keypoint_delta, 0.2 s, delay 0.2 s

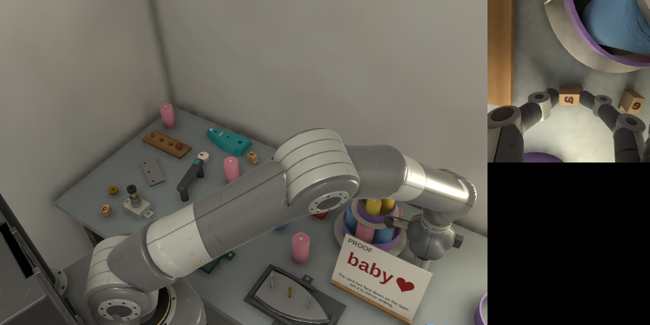R 376 964 604, 3 100 6, 43 -6 90, 25, tips 0 -25 176, 30 124 157, 0 24 178, -30 124 157. Base. Camera 996, -4 70 71, 100 5 0

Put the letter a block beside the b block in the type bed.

R500491500508499516493501484t500515494i500493506m500477491r500493506
